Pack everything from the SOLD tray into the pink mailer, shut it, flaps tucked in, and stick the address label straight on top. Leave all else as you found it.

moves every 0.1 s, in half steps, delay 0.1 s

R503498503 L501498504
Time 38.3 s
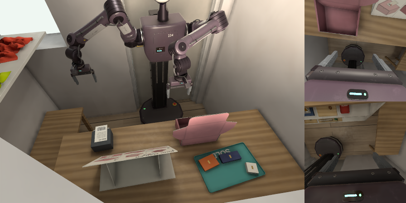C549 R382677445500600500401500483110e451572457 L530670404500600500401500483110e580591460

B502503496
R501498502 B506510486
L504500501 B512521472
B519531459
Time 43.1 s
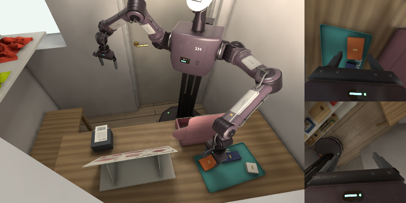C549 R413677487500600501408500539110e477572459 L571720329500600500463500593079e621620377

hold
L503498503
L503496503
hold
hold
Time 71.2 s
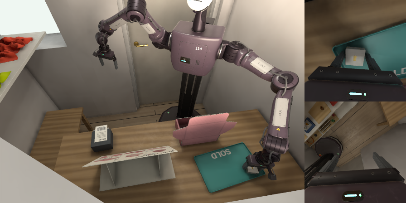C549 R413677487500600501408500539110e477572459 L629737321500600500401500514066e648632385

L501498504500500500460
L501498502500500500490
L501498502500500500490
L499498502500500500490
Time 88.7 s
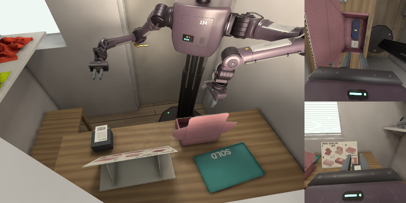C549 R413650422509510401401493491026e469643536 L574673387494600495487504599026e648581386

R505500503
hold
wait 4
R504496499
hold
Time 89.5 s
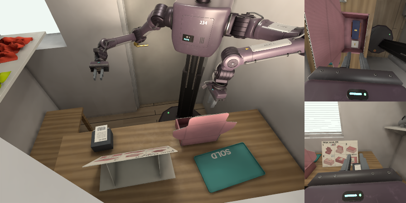C549 R413651422509511401401492490026e469643536 L574673387494600495487504599026e648581386

R504496501
hold
hold
B500499502
B498495509
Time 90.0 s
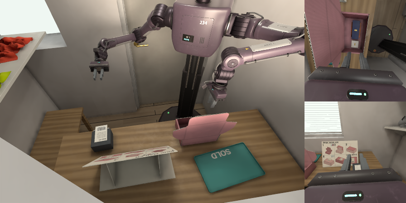C549 R414651422509511401401492490026e469643536 L574673387494600495487504599026e648581386

B496487521
B493478534
B491471546
B490465555
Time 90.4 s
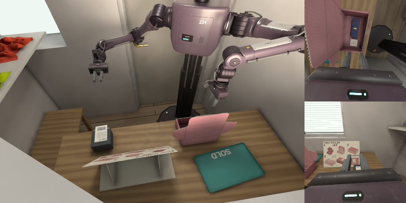C549 R415650416515511402402492484026e462643534 L576673391494600495481503598026e650581394

B489460563
B488457569
B488455573
B489454574
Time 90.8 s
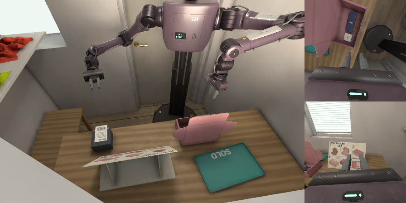C549 R417651397536511407407492463026e436643520 L580673408495600494460504592026e651581431

B489454573
B489457569
B489462562
B490467553
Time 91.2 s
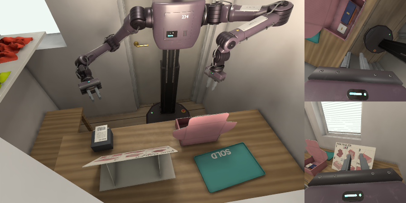C549 R423651378555511417418493444026e416643503 L581673424497600493441504581026e646581461

B492473543
B494481531
B497489519
hold
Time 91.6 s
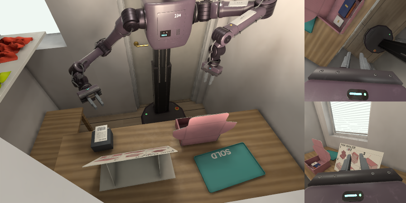C549 R429651369564511424425493435026e409643494 L580673433498600493432504573026e641581474

hold
hold
hold
hold
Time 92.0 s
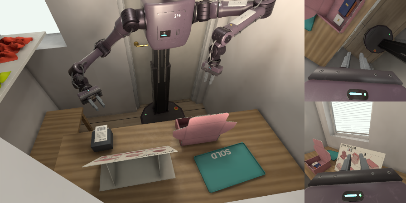C549 R430651368565511425425492434026e408643493 L580673433498600493431504573026e641581475

hold
hold
hold
hold
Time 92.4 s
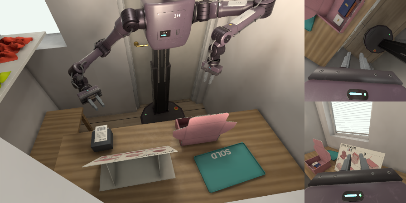C549 R429651368565511425425493434026e408643493 L580673433498600493431504573026e641581475

hold
R523506500502494506500 L512500478499506502500
R547518497505486511500 L523500450497512505500
R568526491506480515500 L534500424496518507500
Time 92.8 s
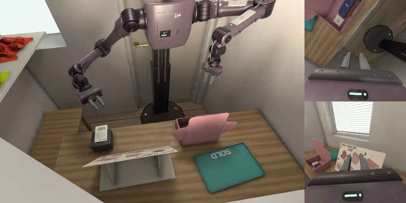C549 R431652368566512426427492432026e407643492 L581673431497600492433504574026e641581476

R582530489509476518500 L543500409494522508500
R588534489510476522500 L545498404495524510500e491496484
R588534489510474522500 L543498404495526512500e484494471
R587532492510474520500 L543496404495528512500e479498462
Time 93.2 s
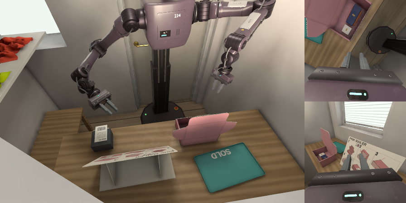C549 R451660364576529442443487419026e402636479 L590673409488599490447502585026e639581472

R585532492508474521500 L542498407495528512500e475504455
R585536492510474520500 L542502407495528512500e466504445
R583534491510476522500 L542506407495528512500e455504436
R583532491509476523500 L542514407495528512500
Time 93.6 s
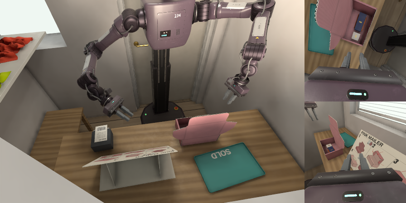C549 R470668362581544461463486408026e402631461 L599673387476597492467500594026e632582461

R583532493508474521500 L539520412495526512500
R583532493510474520500 L530522431495520510500
R583532491510474522500 L520518453496514507500
R585530492510474522500 L513510480497508503500
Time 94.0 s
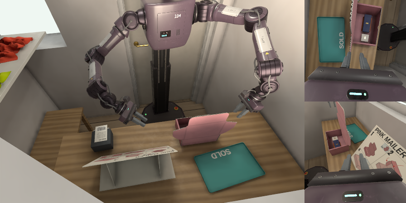C549 R488676359578559480484489402026e414633442 L607678369467594495485500599026e617588446

R586530494510474520500e585482405 L505500496
R584530495508474521500e584460407
R577528493508476521500e591448412
R560522493507482517500e586452430
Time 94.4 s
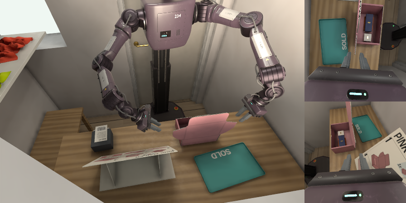C549 R505683357571570498503495400026e427629427 L608679367466594495487501599026e616589445

R540516495504488513500e568462454
R518508499
R503498503501498502500
L496496507
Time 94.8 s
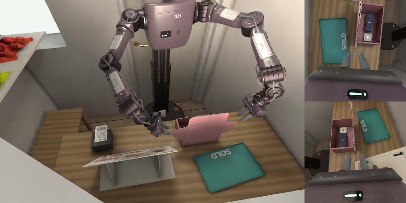C549 R515687355564577508513499401026e439621417 L608679367466594495487501599026e616589445

hold
hold
R501500504
hold
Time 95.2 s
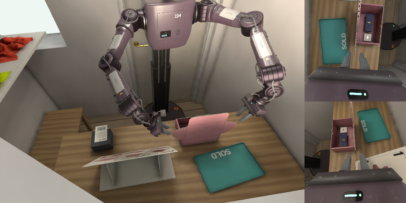C549 R514687355564577508513500401026e440621416 L608679367466594494487501599026e617589445

R500500506 L498500507
hold
L498498507
hold
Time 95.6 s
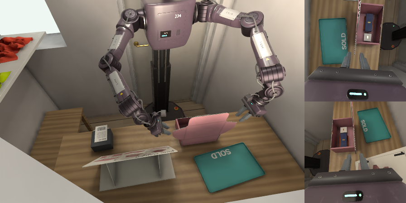C549 R514687355564577508513500401026e440621417 L608679368466594494487501599026e617589446

hold
R510514505 L490516503
R523528506 L482536501502500499500
R529536506 L479546500
